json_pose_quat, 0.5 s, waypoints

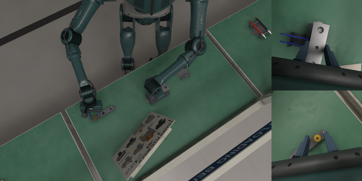R 629 -329 48, 44 2 -90, 4 -100 0, 39. L 496 45 82, -17 29 -94, 87 50 0, 41. Base. Camera 806 -110 1117, -29 2 -96, 3 100 1
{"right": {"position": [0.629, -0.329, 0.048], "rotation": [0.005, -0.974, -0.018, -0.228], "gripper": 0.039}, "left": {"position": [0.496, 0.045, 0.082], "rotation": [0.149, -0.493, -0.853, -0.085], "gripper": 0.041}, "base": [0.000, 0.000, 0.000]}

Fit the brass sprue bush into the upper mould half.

{"right": {"position": [0.628, -0.329, 0.035], "rotation": [0.003, -0.974, -0.019, -0.228]}, "left": {"position": [0.496, 0.044, 0.079], "gripper": 0.031}}
